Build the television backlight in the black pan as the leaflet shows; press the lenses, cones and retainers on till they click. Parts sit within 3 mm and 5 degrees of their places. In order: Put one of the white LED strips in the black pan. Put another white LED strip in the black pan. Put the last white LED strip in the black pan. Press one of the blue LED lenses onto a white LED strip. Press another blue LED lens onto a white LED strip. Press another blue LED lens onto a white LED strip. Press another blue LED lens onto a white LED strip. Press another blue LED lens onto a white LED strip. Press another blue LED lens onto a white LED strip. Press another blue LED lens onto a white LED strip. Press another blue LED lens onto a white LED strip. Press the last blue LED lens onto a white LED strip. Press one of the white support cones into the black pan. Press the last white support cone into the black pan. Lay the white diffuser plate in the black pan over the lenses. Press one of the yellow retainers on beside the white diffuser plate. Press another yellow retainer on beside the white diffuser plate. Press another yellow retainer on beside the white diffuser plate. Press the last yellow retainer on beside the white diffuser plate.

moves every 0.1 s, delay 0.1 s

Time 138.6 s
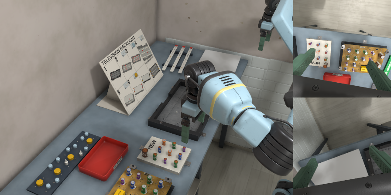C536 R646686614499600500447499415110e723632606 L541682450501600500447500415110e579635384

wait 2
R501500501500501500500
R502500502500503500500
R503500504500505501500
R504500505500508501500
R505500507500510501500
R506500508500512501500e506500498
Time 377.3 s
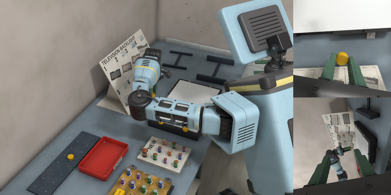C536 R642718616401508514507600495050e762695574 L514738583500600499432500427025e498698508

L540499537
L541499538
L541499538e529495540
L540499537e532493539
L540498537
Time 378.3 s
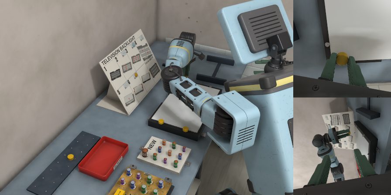C536 R642718616401508514507600495050e762695574 L558737623500600499432500427025e533694550

L511499511
R500500500
hold
hold
hold
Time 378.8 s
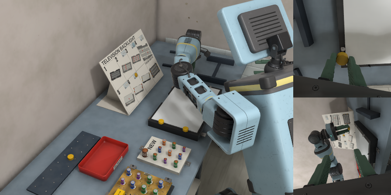C536 R642718616401508514507600495050e762695574 L564736628500600500432500427025e542693555

hold
hold
L500501499
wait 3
L500510500
L500520499e496509497
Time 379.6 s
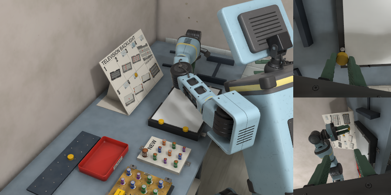C536 R642718616401508514507600495050e762695574 L564737628500600500432500427025e541693555

L500522499e496509497
L500518499
L501514499
L500511500
L500509500
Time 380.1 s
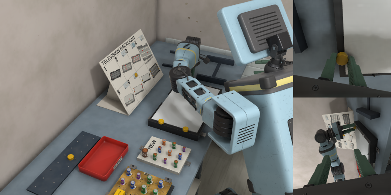C536 R642718616401508514507600495050e762695574 L564746628500600500432500427025e540698554

L500511500
L500515500
L499518500
L499518500
hold
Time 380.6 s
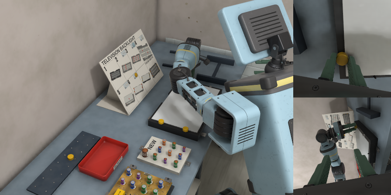C536 R643718616401508514507600496050e762695574 L564747628500600501432501427025e540699554

hold
hold
L499512500
L499507500
L500502500
L500498500
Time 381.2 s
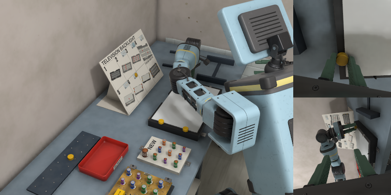C536 R642718616401508514507600495050e762695574 L564747628500600500432500427025e540699554

L500497500
hold
hold
L500497500500500500510
hold
hold
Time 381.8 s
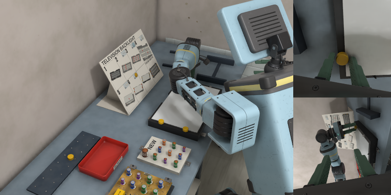C536 R642718616401508514507600495050e762695574 L564747628500600501432501427035e540699554

hold
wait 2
L498495498
L494486494
L484482485
L472487473e462496479
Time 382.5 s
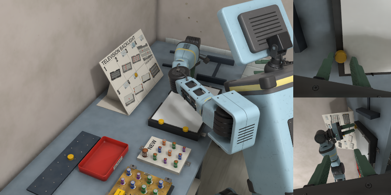C536 R642718616401508514507600495050e762695574 L563744627500600500431500427035e538698553

L464494465e454500470
L461498462e456504467
L461501461e460506465
L461501461e463502463
L461500461
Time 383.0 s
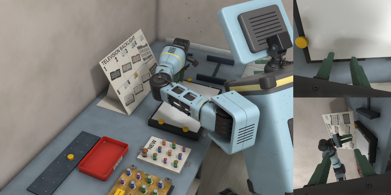C536 R642718616401508514507600495050e762695574 L544740609500600501432500427035e516698537

L461500461
L461500462
L461500462
L461500462
L461500461
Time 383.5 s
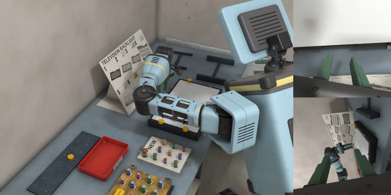C536 R642718616401508514507600495050e762695574 L523740588500600501432500427035e500699514

L461500462e485496457
L460500462e488494457
L461500462
L461500462
L461500461
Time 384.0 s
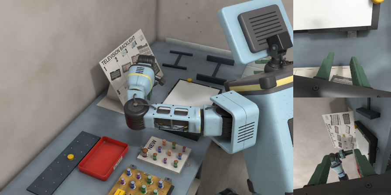C536 R642718616401508514507600495050e762695574 L502740567500600500432500427035e493698491

L461500461
L461500462
L461500462
L461500462
L461500461500500501500
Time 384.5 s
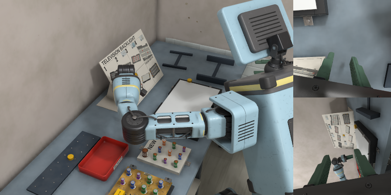C536 R642718616401508514507600495050e762695574 L480740547501600500431500427035e493697470

L461500461
L461499462
L461500462
L461500461
L461500461
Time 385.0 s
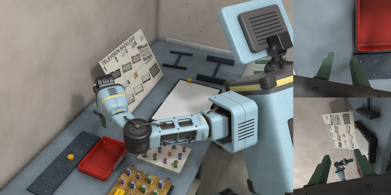C536 R642718616401508514507600495050e762695574 L459740526500600500431500427035e495694457

L461500461
L461500462
L461500461
L462502462
L463505463
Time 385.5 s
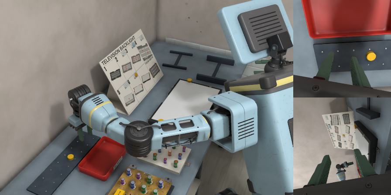C536 R642718616401508514507600495050e762695574 L438740505501600500431501427035e496694454

L470510471
L482516483e498500507
L491516492499500501500
hold
hold
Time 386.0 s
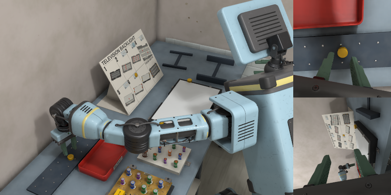C536 R642718616401508514507600495050e762695574 L424746492500600500431501427035e494694459

hold
hold
L500510501
L500519502
L500520502
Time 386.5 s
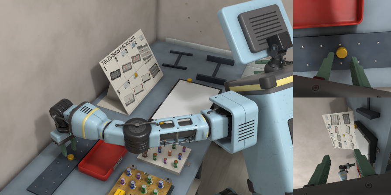C536 R642718616401508514507600495050e762695574 L424748492500600500432500427035e494695459

L500516501
L500509500
hold
hold
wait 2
L500500500500500501465
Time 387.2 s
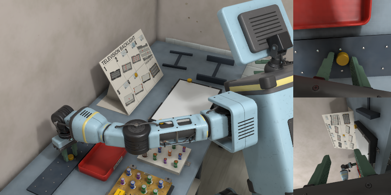C536 R642718616401508514507600495050e762695574 L424755493500600500432500427035e494697459

hold
hold
hold
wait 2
L500498500
L500489500
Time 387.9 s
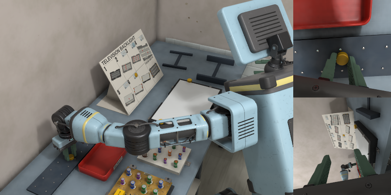C536 R642718616401508514507600495050e762695574 L424755493499600500432500427024e494696459

L502478501
L510468508
L520466516500500499500
L531477524
L539490530
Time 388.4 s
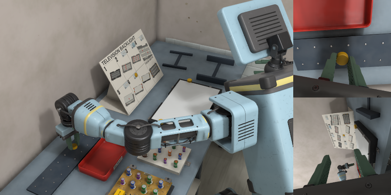C536 R642718616401508514507600495050e762695574 L430741497499600500432499427024e495694456

L543497532
L544500533
L544501533
L543500533
L543500534
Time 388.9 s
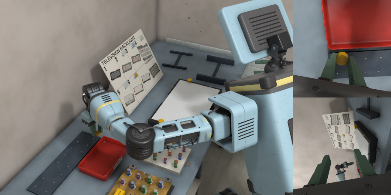C536 R642718616401508514507600495050e762695574 L454740514499600499432499427024e497693450

L544501534
L543501533
L543500533
L543499533e494502519
L543500533e494500522
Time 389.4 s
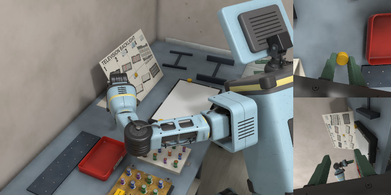C536 R642718616401508514507600495050e762695574 L477740532499600500432499427024e495694455

L543499533501500499500e495503525
L544500533e495505530
L543500532500500499500
L543499532
L543500532
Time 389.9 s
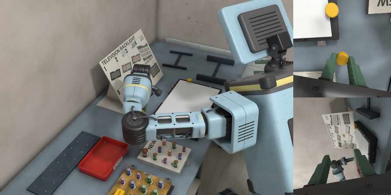C536 R642718616401508514507600495050e762695574 L501739549500600500432500427024e492696470

L543500533
L543500533e503502542
L543499532
L543499532
L543500533
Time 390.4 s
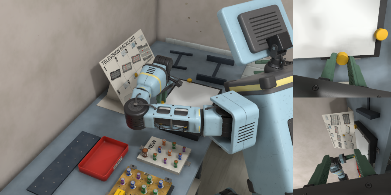C536 R642718616401508514507600495050e762695574 L524739566499600500432500427024e493698493

L543500533
L543499532e519499546
L543499532e522497545
L543500532e525498544
L543500532e528499542
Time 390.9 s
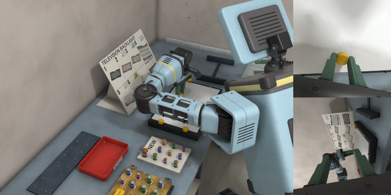C536 R642718616401508514507600495050e762695574 L548739584499600500432500427024e503699519

L543500532e530499539
L543499532e534497539
L543500532
L543500532
L542499532
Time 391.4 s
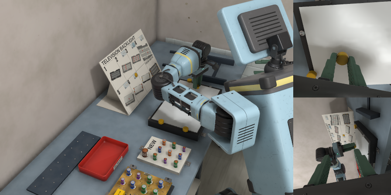C536 R642718616401508514507600495050e762695574 L571739601500600500432500427024e520698540

L539499529
L534500525
L524500518
L514500511e516495508
L506500505
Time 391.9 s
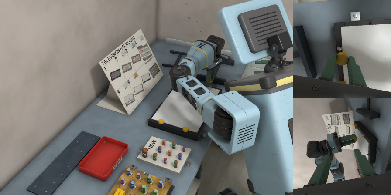C536 R642718616401508514507600495050e762695574 L589738614499600500432500427024e540697554

hold
hold
L501507499
L502515498
L501518499
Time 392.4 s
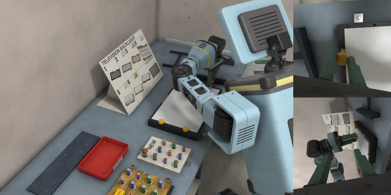C536 R642718616401508514507600495050e762695574 L590740615500600501432500427024e542696555

L500516499
L500512500
L500510500
L500509500
L500510500
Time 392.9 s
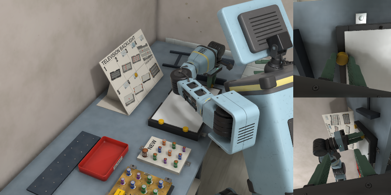C536 R642718616401508514507600495050e762695574 L590747614500600501432500427024e541701554

L500514500499500500500
L500516500
L500517500
hold
hold
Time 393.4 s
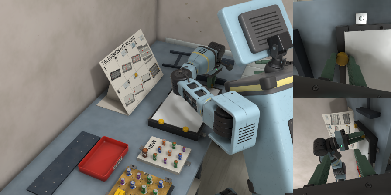C536 R642718616401508514507600495050e762695574 L591748614500600501432500427025e542701554

hold
L500511500
L500506500
L500501500
L500497500
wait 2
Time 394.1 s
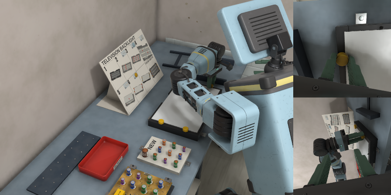C536 R642718616401508514507600495050e762695574 L590748614500600500432500427024e541701554

L500496500500500500540
L500496500500500500540
L500498500500500500540
L500501500
hold
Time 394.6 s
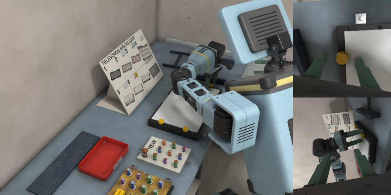C536 R642718616401508514507600495050e762695574 L590747614500600501432500427066e541701554

hold
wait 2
L501496500
L502488499e500490501
L505478498
L509471496
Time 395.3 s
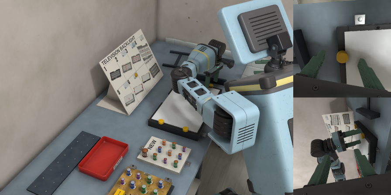C536 R642718616401508514507600495050e762695574 L591743614500600500432500427070e542699554

L514467493
L516468492
L516473493e507482502
L512479495e504479500
L507487496e502483500
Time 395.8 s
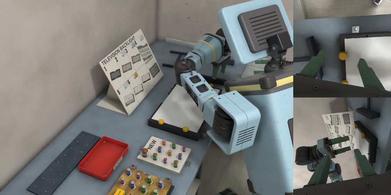C536 R642718616401508514507600495050e762695574 L598727611499600501432500427070e545690556

L503495498e500492499
hold
hold
hold
hold
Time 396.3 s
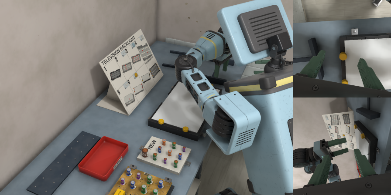C536 R642718616401508514507600495050e762695573 L599725610499600500432500427070e545686556

hold
hold
hold
hold
hold
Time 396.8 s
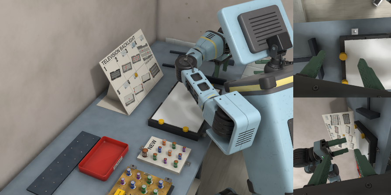C536 R642718616401508514507600495050e762695573 L599725610499600500432500427070e545686556

done
